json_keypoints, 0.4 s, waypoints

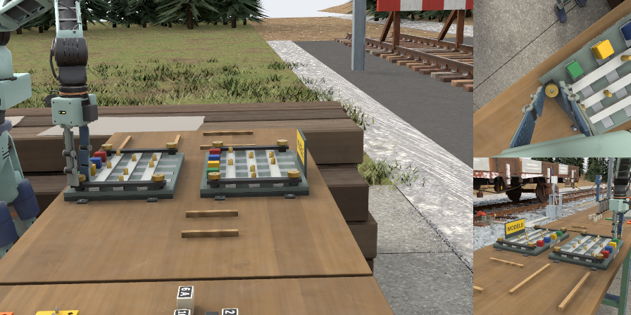R 394 -511 61, -2 0 -100, 36 93 -1, 37. Base. Camera 742 -1950 439, 1 97 -24, 100 -2 -2
{"arm": {"points": [396.6, -510.1, 180.8, 384.2, -537.1, 61.1, 404.7, -484.1, 60.5]}, "base": [0.0, 0.0, 0.000]}

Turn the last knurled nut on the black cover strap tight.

{"arm": {"points": [397.3, -509.5, 184.9, 411.5, -534.7, 65.1, 380.4, -487.1, 64.9]}, "base": [0.2, 0.0, 0.000]}
